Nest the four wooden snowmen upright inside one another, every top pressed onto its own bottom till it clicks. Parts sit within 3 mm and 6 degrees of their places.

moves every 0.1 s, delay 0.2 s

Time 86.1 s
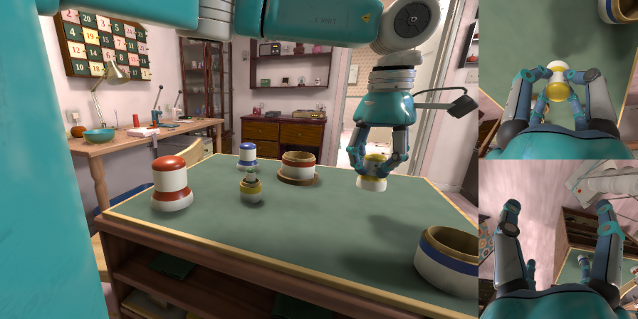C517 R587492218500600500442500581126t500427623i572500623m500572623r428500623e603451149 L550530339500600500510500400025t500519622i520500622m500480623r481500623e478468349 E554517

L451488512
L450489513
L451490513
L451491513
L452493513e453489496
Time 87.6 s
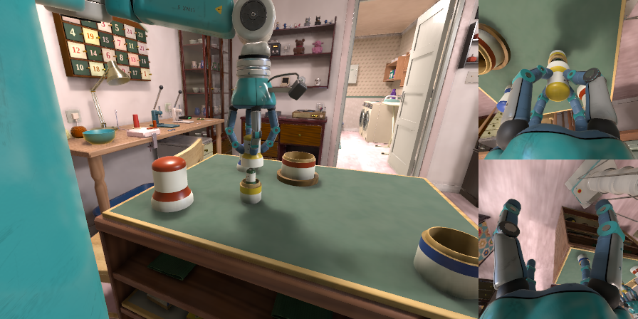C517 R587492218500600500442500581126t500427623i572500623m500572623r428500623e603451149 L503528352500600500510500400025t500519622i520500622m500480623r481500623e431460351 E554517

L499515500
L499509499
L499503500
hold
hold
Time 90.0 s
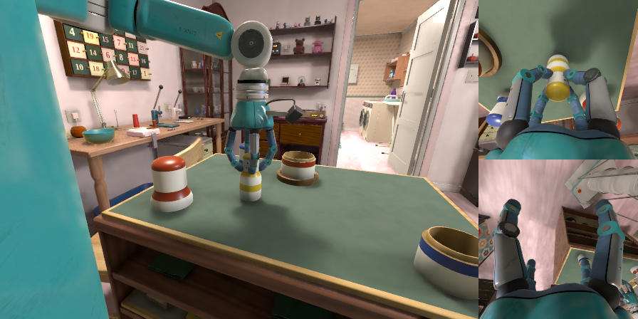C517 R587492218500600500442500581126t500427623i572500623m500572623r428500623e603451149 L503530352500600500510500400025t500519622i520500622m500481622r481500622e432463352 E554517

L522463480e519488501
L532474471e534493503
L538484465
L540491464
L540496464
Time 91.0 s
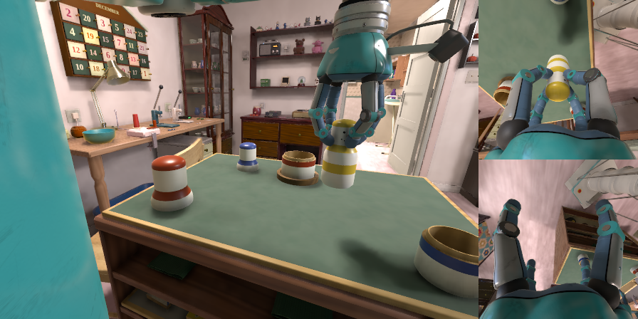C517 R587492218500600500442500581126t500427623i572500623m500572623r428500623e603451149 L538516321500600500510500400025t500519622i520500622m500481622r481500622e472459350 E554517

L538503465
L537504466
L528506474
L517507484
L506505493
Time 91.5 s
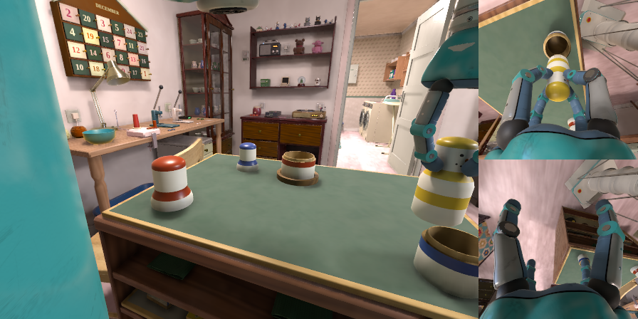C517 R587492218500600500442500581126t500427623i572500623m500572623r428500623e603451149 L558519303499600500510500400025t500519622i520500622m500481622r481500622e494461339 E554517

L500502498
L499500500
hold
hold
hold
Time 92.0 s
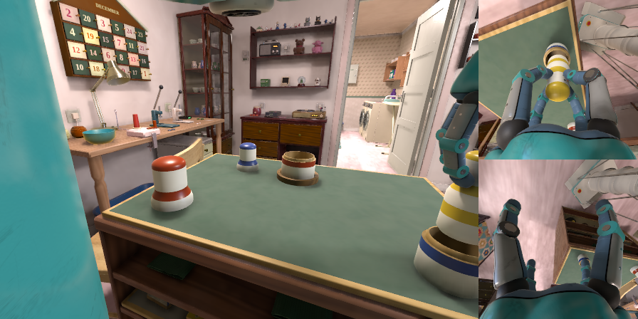C517 R587492218500600500442500581126t500427623i572500623m500572623r428500623e603451149 L560521302500600500510500400025t500519622i520500622m500481622r481500622e497462337 E554517

hold
L500501500
L501505501
L501510501
L500514500
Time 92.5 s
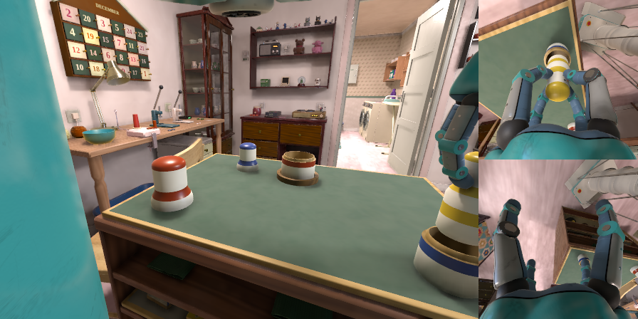C517 R587492218500600500442500581126t500427623i572500623m500572623r428500623e603451149 L560522302500600500510500400025t500519622i520500622m500481622r481500622e497463337 E554517

L499518499
L499520499
L499519499
L499516499t500481489i470500482m500529482r530500481
L499509500t500493497i489500495m500511495r512500495
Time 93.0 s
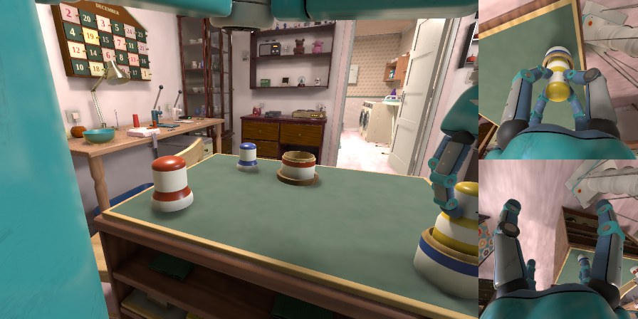C517 R587492218500600500442500581126t500427623i572500623m500572623r428500623e603451149 L560532302500600500510500400025t500519622i520500622m500481622r481500622e498468338 E554517

L499503500t500501500i501500500m500499500r499500500
Lt500502500i502500500m500498500r498500500
Lt500503500i503500500m500498500r498500500
Lt500504500i503500500m500497500r497500500
Lt500513501i513500500m500487500r485500500
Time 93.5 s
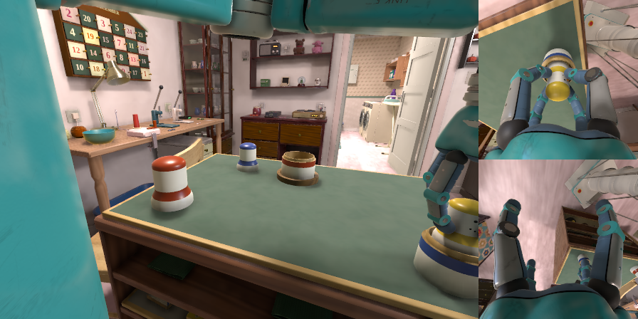C517 R587492218500600500442500581126t500427623i572500623m500572623r428500623e603451149 L560535302500600500510500400031t500522622i523500623m500478623r478500623e498470338 E554517

L499499499t500514501i514500500m500485500r484500500
Li512500500
Lt500506500m500493500
hold
L500497500
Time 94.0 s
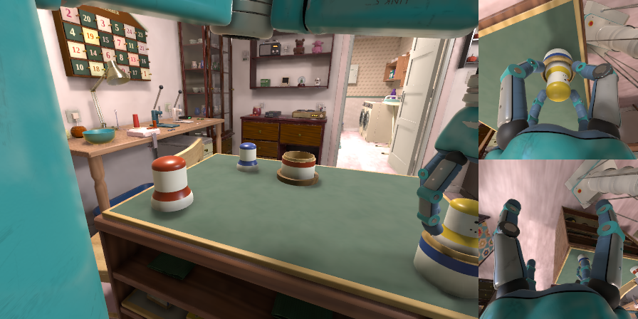C517 R587492218500600500442500581126t500427623i572500623m500572623r428500623e603451149 L560535302500600500510500400061t500537623i537500623m500463623r463500623e498470338 E554517

L500488500
L499476500
L497462503e495476500
L494454509e489473503
L486459522
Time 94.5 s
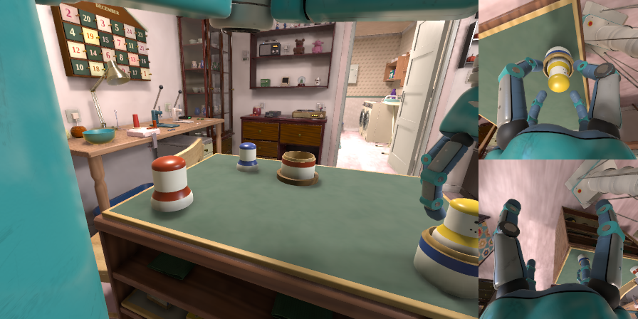C517 R587492218500600500442500581126t500427623i572500623m500572623r428500623e603451149 L560523303500600500510500400063t500538623i538500623m500462623r462500623e497464338 E554517

L477472536
L472486545
L471496548
L472502548
L472505548
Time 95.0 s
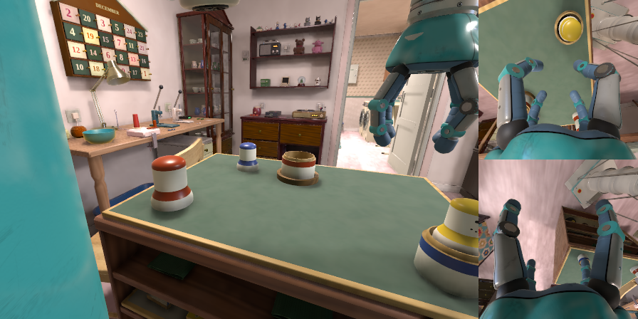C517 R587492218500600500442500581126t500427623i572500623m500572623r428500623e603451149 L547513325500600500510500400063t500538623i538500623m500462623r462500623e480459346 E554517

L471506548
L471507548
L471507548e468502507
L472507547e470501505
L472507548501500500500
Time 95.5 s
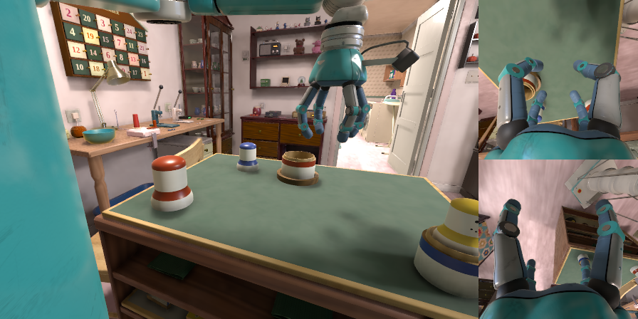C517 R587492218500600500442500581126t500427623i572500623m500572623r428500623e603451149 L533517348500600499510500400063t500538623i538500623m500462623r462500623e461461353 E554517

L472508548
L471507548
L471507548
L472507548
L472508548
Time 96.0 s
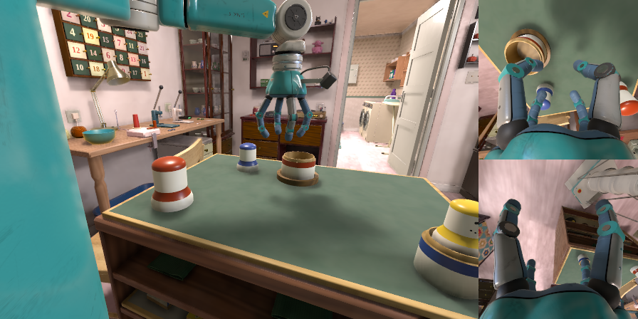C517 R587492218500600500442500581126t500427623i572500623m500572623r428500623e603451149 L518522374500600500510500400063t500538623i538500623m500462623r462500623e448464354 E554517

L472509547
L473510544501500500500
L480510533
L488509521
L494506509
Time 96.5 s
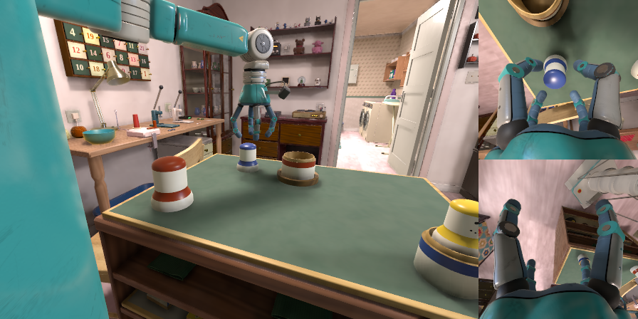C517 R587492218500600500442500581126t500427623i572500623m500572623r428500623e603451149 L504528398500600500510500400063t500538623i538500623m500462623r462500623e446468355 E554517

L498501502
hold
hold
L499503498
L498508497
L498516498
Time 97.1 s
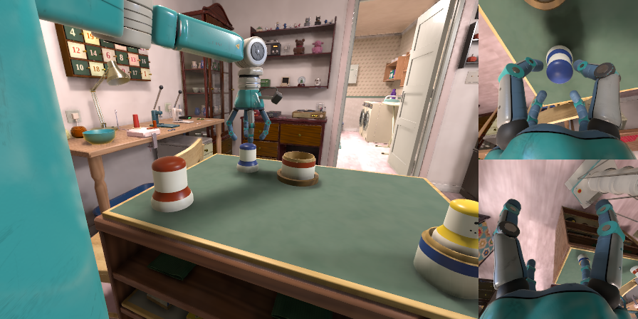C517 R587492218500600500442500581126t500427623i572500623m500572623r428500623e603451149 L503530400500600500510500400063t500538623i538500623m500462623r462500623e446469355 E554517

L499522499e502505500
L500526499e505507501
L500524499t500496500i496500500m500504500r504500500e504509501
L499515499t500495500i495500500r505500500e501510501
L498506499t500495500m500505500r505500500e499505500
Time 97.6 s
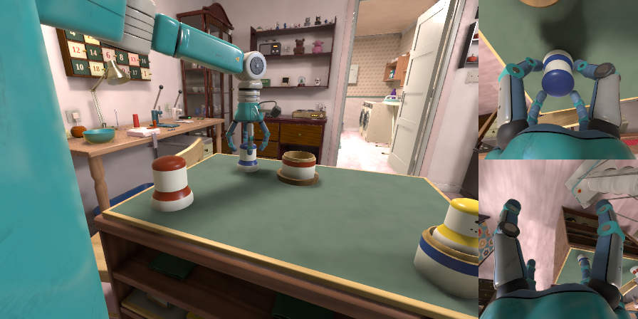C517 R587492218500600500442500581126t500427623i572500623m500572623r428500623e603451149 L503542400500600500510500400061t500538623i537500623m500463623r462500623e447473355 E554517

L499500500t500495500i495500500m500505500r505500500
Lt500495500i496500500m500505500r505500500
Lt500495500i496500500m500504500r505500500
Lt500495500i496500500m500504500r505500500
Lt500498500i496500500m500504500r505500500
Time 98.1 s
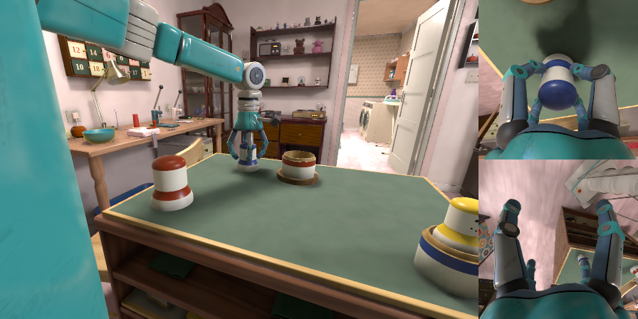C517 R587491218500600500442500581126t500427623i572500623m500572623r428500623e603451149 L503544400500600500510500400048t500530623i531500623m500469623r469500623e447474355 E554517

Lt500495498i494500498m500507498r507500497
L500496499t500484494i478500491m500522491r523500490
L500489499t500474487i465500480m500535480r535500479
L501479496t500472484i462500476m500538476r538500476
L507469486
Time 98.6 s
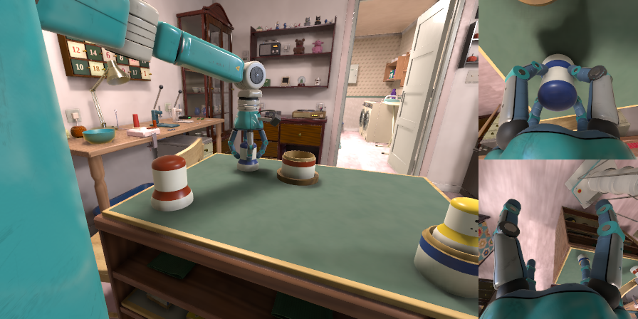C517 R587491218500600500442500581126t500427623i572500623m500572623r428500623e603451149 L503542400500600500510500400041t500527623i528500622m500472622r473500622e447473355 E554517

L513464475t500473485i463500477m500537477
L519466466
L523473459
L525480456
L526484454499500500500
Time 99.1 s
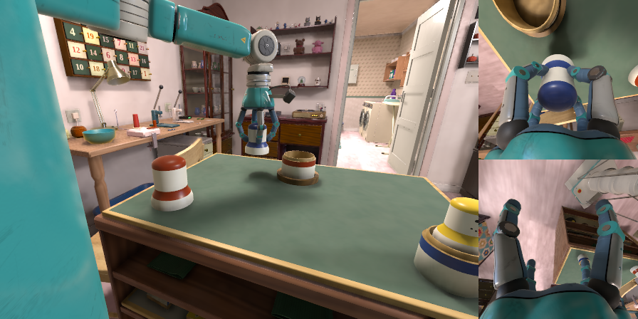C517 R587491218500600500442500581126t500427623i572500623m500572623r428500623e603451149 L511526386500600501510501400041t500526622i528500622m500472622r473500622e445465354 E554517

L526487453
L526488453e518493499
L526489453e520492498
L526489453
L526490453
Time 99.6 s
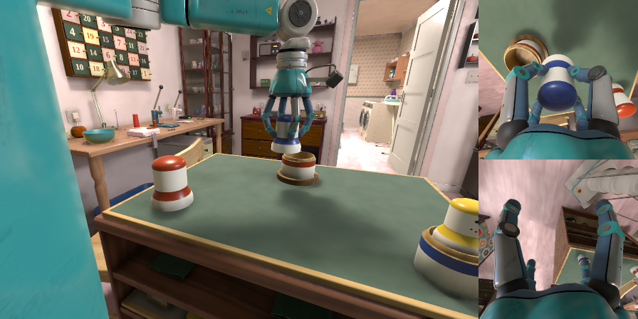C517 R587492218500600500442500581126t500427623i572500623m500572623r428500623e603451149 L526520361500600501510501400041t500526622i528500622m500472622r473500622e453462354 E554517

L527490454
L527490454
L526489453
L526490453e533493489
L526490454
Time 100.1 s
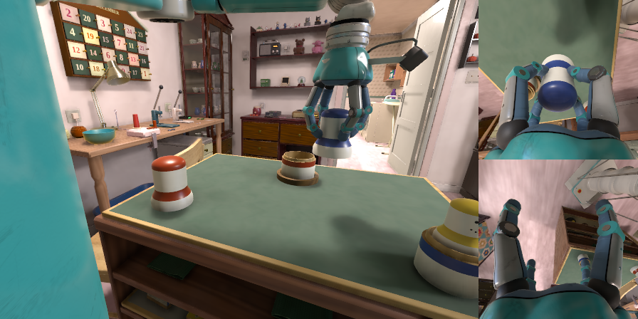C517 R587492218500600500442500581126t500427623i572500623m500572623r428500623e603451149 L540515336500600500510501400041t500526622i528500622m500472622r473500622e469460351 E554517

L527491454
L527493453
L526497454
L524501457
L517507469
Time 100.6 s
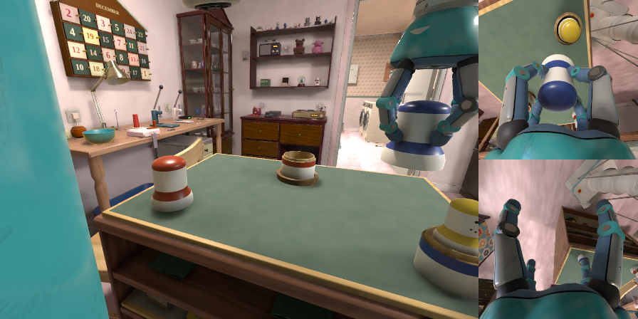C517 R587492218500600500442500581126t500427623i572500623m500572623r428500623e603451149 L555512311500600500510500400041t500526622i528500622m500472622r473500622e489458341 E554517

L509511483
L502508493
L499502498
L499499500
hold
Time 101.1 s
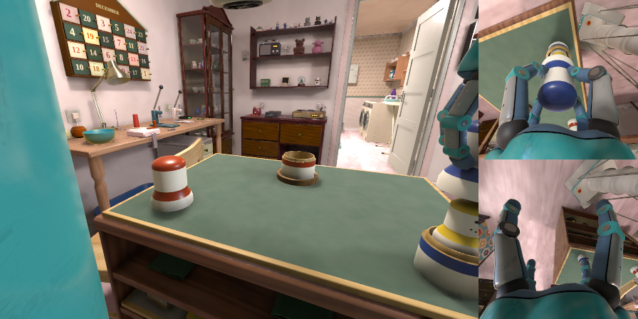C517 R587492218500600500442500581126t500427623i572500623m500572623r428500623e603451149 L560516302500600500510500400041t500526622i528500622m500472622r473500622e497460337 E554517

L499500500
L499506499
L498514498
L498522498
L499526499e502512501
L499523500e501510501
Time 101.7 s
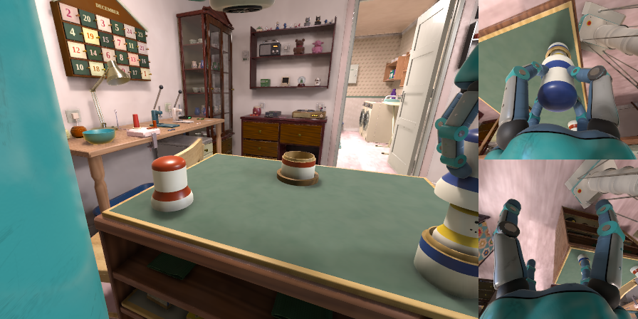C517 R587492218500600500442500581126t500427623i572500623m500572623r428500623e603451149 L560520302500600500510500400041t500526622i528500622m500472622r473500622e497463337 E554517

L499516499e502508500
L499508499e501505500
L499503499e500501500
Le500500500
hold
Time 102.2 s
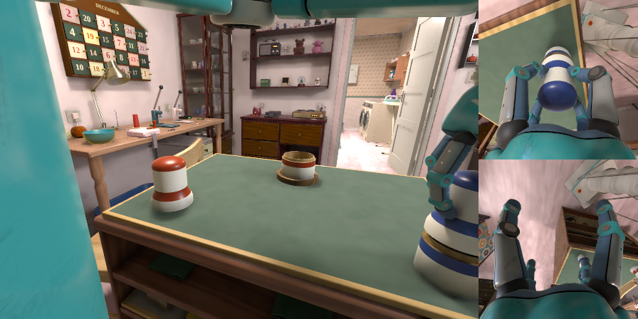C517 R587492218500600500442500581126t500427623i572500623m500572623r428500623e603451149 L560530302500600501510501400041t500526622i528500622m500472622r473500622e498466337 E554517

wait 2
L500499500
L500500500
L500502499
L499504499
L499508500i463499477r537499477
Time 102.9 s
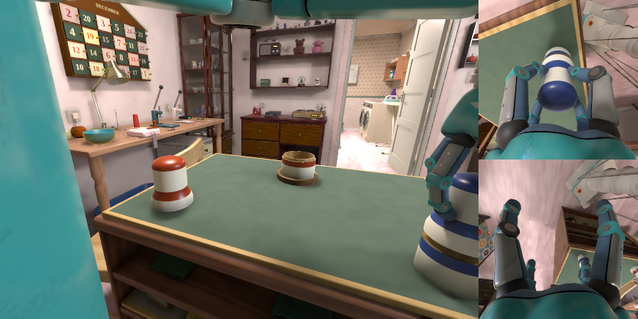C517 R587492218500600500442500581126t500427623i572500623m500572623r428500623e603451149 L561531302500600500510500400041t500526622i528500622m500472622r473500622e498467337 E554517

L499511500
L499512499
L499515500i463499478r537499477
L499515500
L499515500
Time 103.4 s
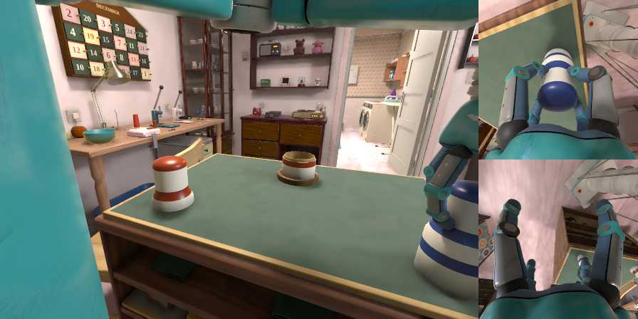C517 R587492218500600500442500581126t500427623i572500623m500572623r428500623e603451149 L561533302501600501510501400040t500526622i527500622m500472622r473500622e499468338 E554517

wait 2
L499507500
L499499500
L499489500
L499477500
L499460501
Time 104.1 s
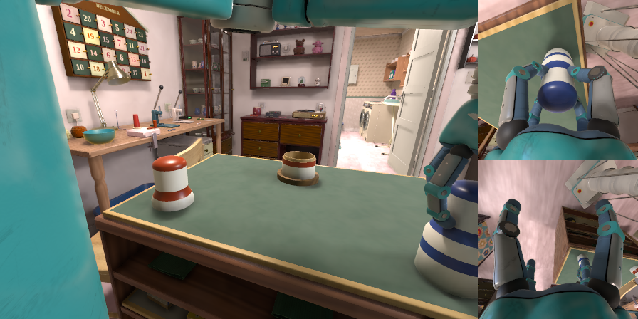C517 R587492218500600500442500581126t500427623i572500623m500572623r428500623e603451149 L560532302500600500510500400040t500526622i528500622m500472622r474500622e498467337 E554517

L498452505
L494457519
L488468536
L484480546
L483489550
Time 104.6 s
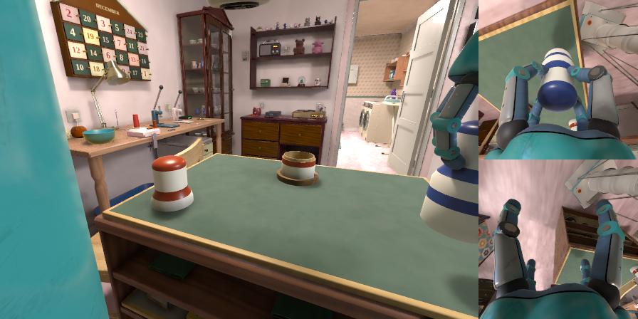C517 R587492218500600500442500581126t500427623i572500623m500572623r428500623e603451149 L558512310500600500510500400040t500526622i528500622m500472622r474500622e491458340 E554517

L483496550
L483498550
L483500551
L483501551e478501509
L483501551
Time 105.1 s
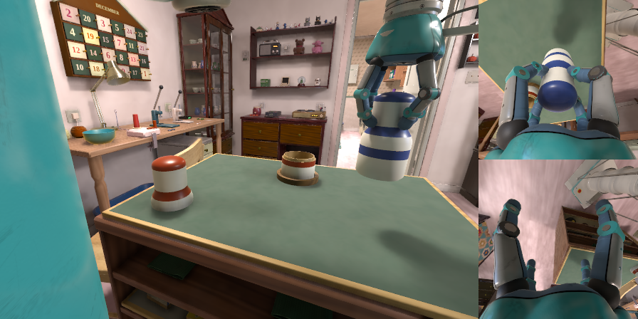C517 R587492218500600500442500581126t500427623i572500623m500572623r428500623e603451149 L550509335500600500510500400040t500526622i528500622m500472622r474500622e477459348 E554517

L483501550
L483502550
L483501551501500500500
L483503550
L485504546
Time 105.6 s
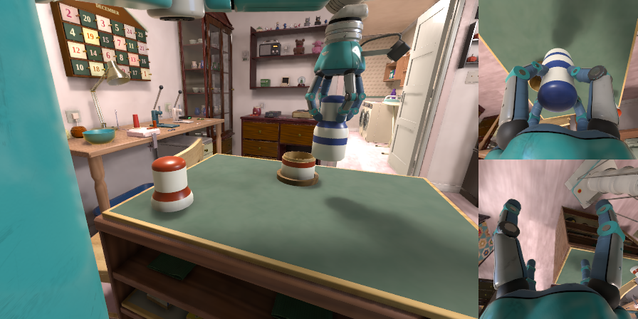C517 R587492218500600500442500581126t500427623i572500623m500572623r428500623e603451149 L540511365500600500510500400040t500526622i528500622m500472622r474500622e468461351 E554517

L488506535
L493507521
L497505509
hold
L499499499
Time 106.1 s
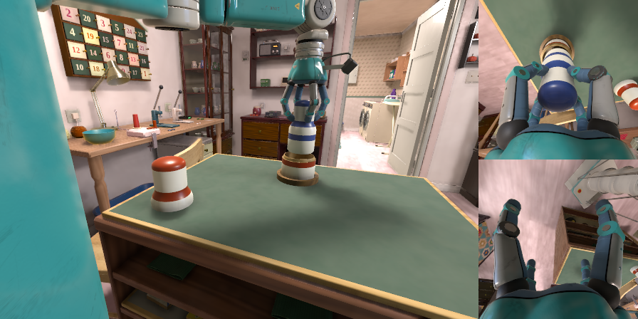C517 R587492218500600500442500581126t500427623i572500623m500572623r428500623e603451149 L535515381500600500510500400040t500526622i528500622m500472622r474500622e468464352 E554517

hold
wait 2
L499501499
L499505498
L499511498
L499516499
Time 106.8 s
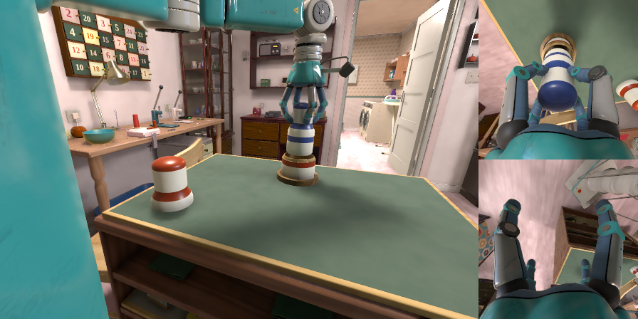C517 R587492218500600500442500581126t500427623i572500623m500572623r428500623e603451149 L535517381500600500510500400040t500526622i528500622m500472622r474500622e468465352 E554517

L500520499
L499522499
L499521499
L499518499t500479490i470500485m500529485r530500484
L499511499t500493498i489500497m500511497r511500497
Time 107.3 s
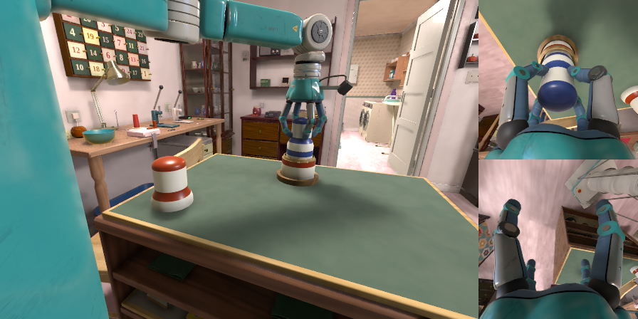C517 R587492218500600500442500581126t500427623i572500623m500572623r428500623e603451149 L535528381500600500510500400040t500526622i528500622m500472622r474500622e468470353 E554517

L499504499t500501500i501500500m500499500r499500500
Lt500502500i502500500m500498500r498500500
L500500500t500503500i503500500m500498500r498500500
L500500500t500504500i503500500m500497500r497500500
Lt500513500i512500500m500487500r487500500
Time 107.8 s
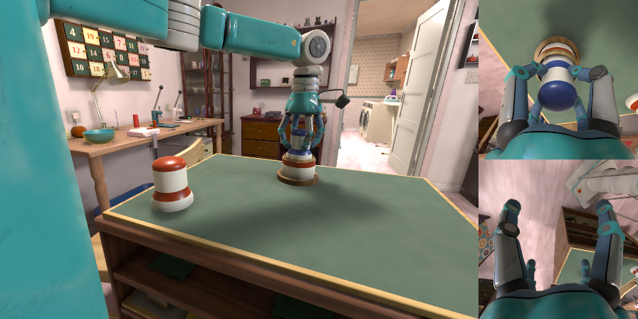C517 R587492218500600500442500581126t500427623i572500623m500572623r428500623e603451149 L535531381500600500510500400046t500529622i530500622m500469622r470500623e468471353 E554517

Lt500515501i515500501m500485501r480500500
Lr485500500
Lt500506500r493500500
hold
L499497499t500501500
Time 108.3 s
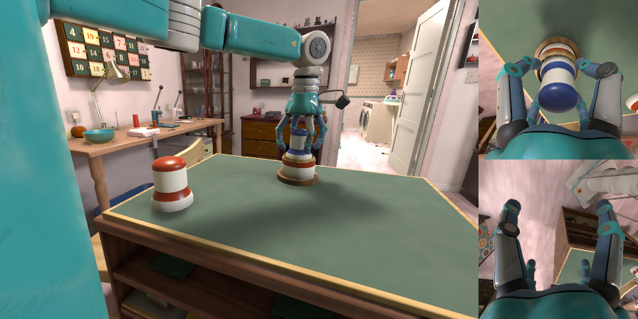C517 R587492218500600500442500581126t500427623i572500623m500572623r428500623e603451149 L535531381500600500510500400077t500545623i545500623m500455623r454500623e468472353 E554517

L499489499t500501500
L499478500
L499464500
L495456498
L483456492
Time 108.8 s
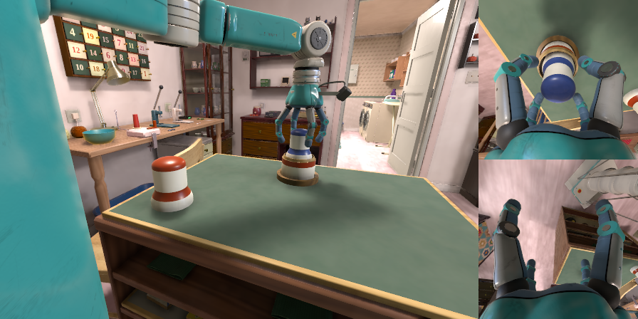C517 R587492218500600500442500581126t500427623i572500623m500572623r428500623e603451149 L534520381500600500510500400079t500546623i546500623m500454623r454500623e467468352 E554517

L470465487e466478502
L458481483
L452497480
L451506479499500500500
L451509479
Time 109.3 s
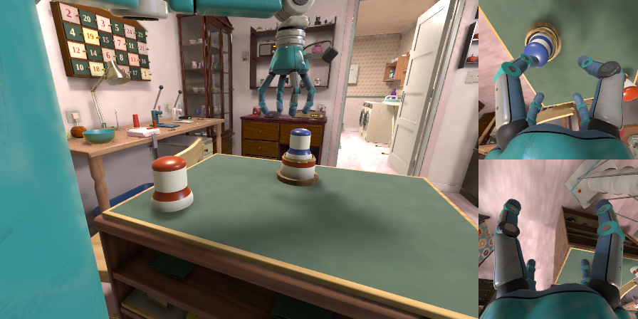C517 R587492218500600500442500581126t500427623i572500623m500572623r428500623e603451149 L518509374500600501510501400079t500546623i546500623m500454623r454500623e448459353 E554517

L452510479
L452510479
L452510479499500500500
L452509479
L452509479
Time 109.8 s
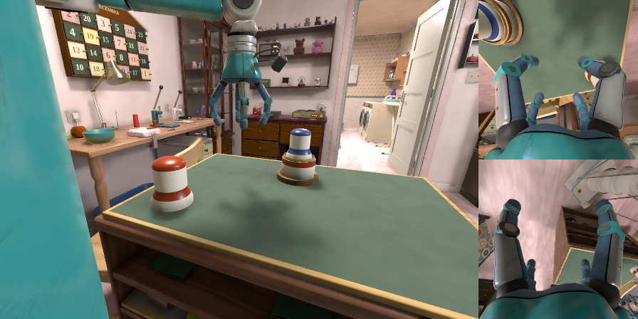C517 R587492218500600500442500581126t500427623i572500623m500572623r428500623e603451149 L490516362500600500510500400079t500546623i546500623m500454623r454500623e421457347 E554517

L452510479
L453511480
L457511481
L468512486e476496477
L481511492
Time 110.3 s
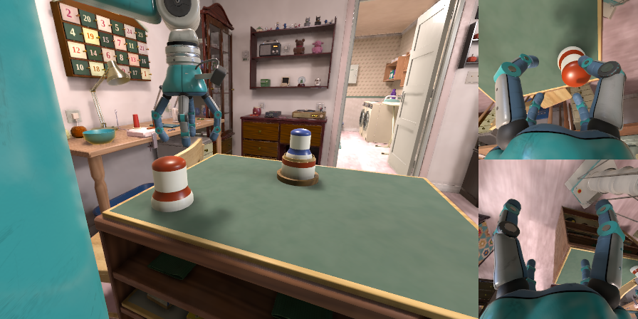C517 R587492218500600500442500581126t500427623i572500623m500572623r428500623e603451149 L467522353500600500510500400079t500546623i546500623m500454623r454500623e400451332 E554517

L492506497
hold
hold
L500499500
hold
hold
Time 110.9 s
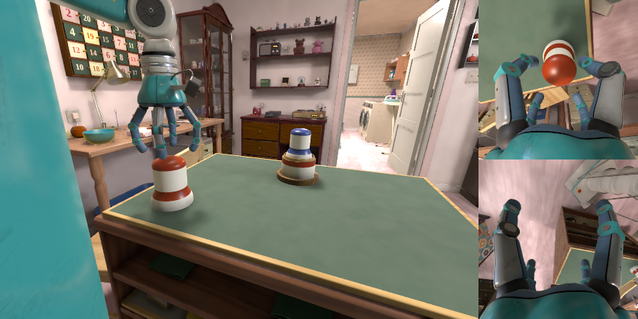C517 R587492218500600500442500581126t500427623i572500623m500572623r428500623e603451149 L462525351500600500510500400079t500546623i546500623m500454623r454500623e396451328 E554517

hold
L499499500
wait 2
L500499500
hold
L500501499
L499505499
L499514498
L499524498
L499530499
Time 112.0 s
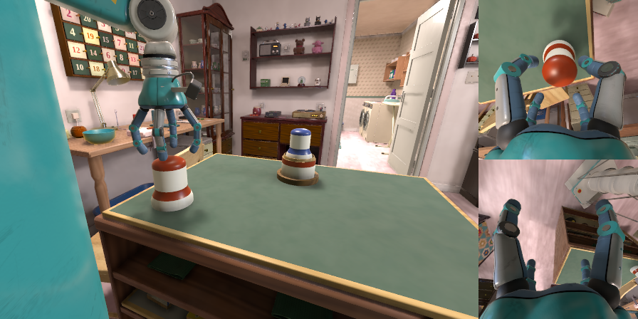C517 R587492218500600500442500581126t500427623i572500623m500572623r428500623e603451149 L462527351500600500510500400079t500546623i546500623m500454623r454500623e397451329 E554517

L499532500
L499526500t500495500i495500500m500505500r505500500
L500513499
L500503499t500495500m500505500r505500500
Lt500495500i495500500m500505500r505500500
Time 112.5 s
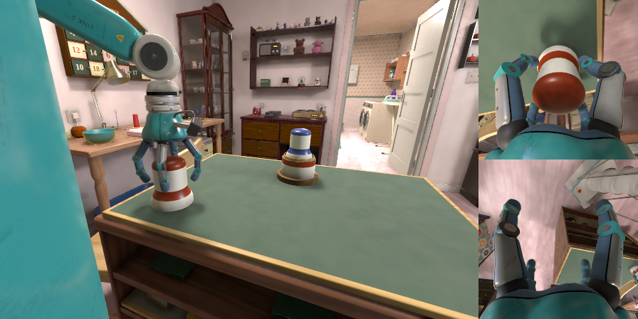C517 R587492218500600500442500581126t500427623i572500623m500572623r428500623e603451149 L462543351500600500509500400072t500543623i543500623m500457623r457500623e401453334 E554517

Lt500495500i495500500m500505500r505500500
Lt500495500i495500500m500505500r505500500
Lt500495500i495500500m500505500r505500500
Lt500495500i494500500m500505500r505500500
Lt500499500i498500500m500502500r501500500
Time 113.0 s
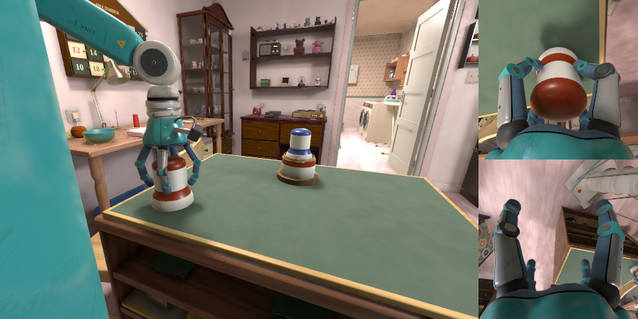C517 R587492218500600500442500581126t500427623i572500623m500572623r428500623e603451149 L462543351500600500509500400061t500537623i537500624m500463623r462500623e401454334 E554517

L499498499t500488497i482500495m500518495r517500496
Lt500477491i467500486m500533486r533500487
Lt500469486i458500477m500542477r541500478
Li460500478m500541478r540500479
Lt500471487
Lm500540479
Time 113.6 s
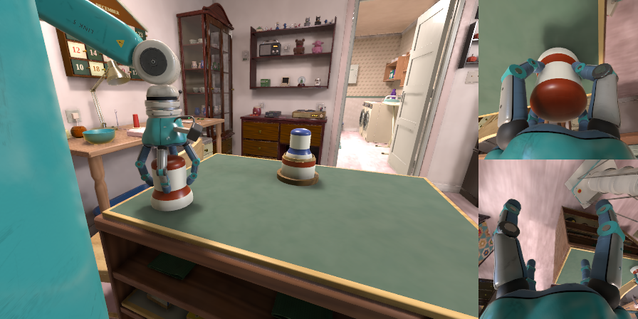C517 R587492218500600500442500581126t500427623i572500623m500572623r428500623e603451149 L462543351500600500510501400056t500534623i534500623m500465623r465500623e401453334 E554517

L500498500
L500496500
L500490500
L501482500
L507470503
L515461507
L525461512
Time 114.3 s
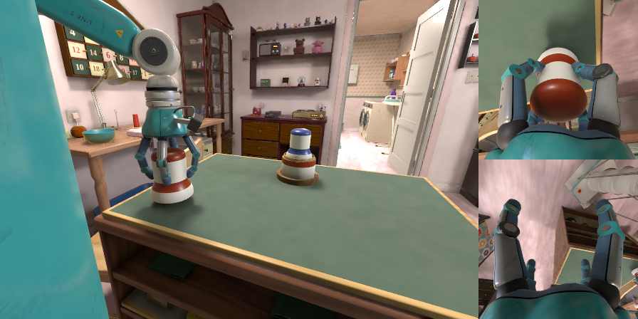C517 R587492218500600500442500581126t500427623i572500623m500572623r428500623e603451149 L463535351500600500510500400056t500534623i534500623m500465623r465500623e399452332 E554517

L534466515
L540472517
L542476518
L543480519
L544482519e542504521
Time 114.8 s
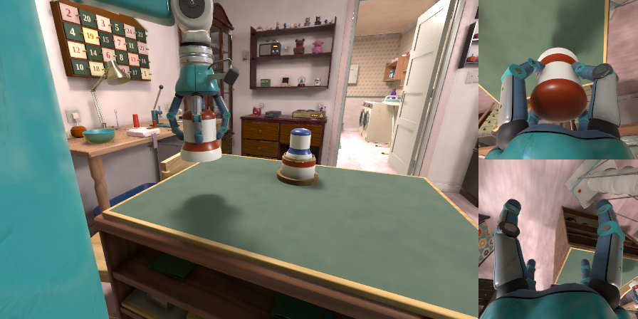C517 R587492218500600500442500581126t500427623i572500623m500572623r428500623e603451149 L482518359500600500510500400056t500534623i534500623m500465623r465500623e411455342 E554517

L545484519e545501518
L546484520
L545485520
L545485520501500500500
L545486519
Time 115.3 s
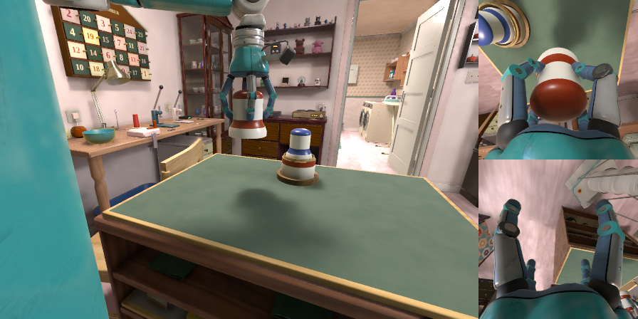C517 R587492218500600500442500581126t500427623i572500623m500572623r428500623e603451149 L506509370500600499510499400056t500534623i534500623m500465623r465500623e435457351 E554517

L545488519
L545491520
L542495519
L530503513
L516509507
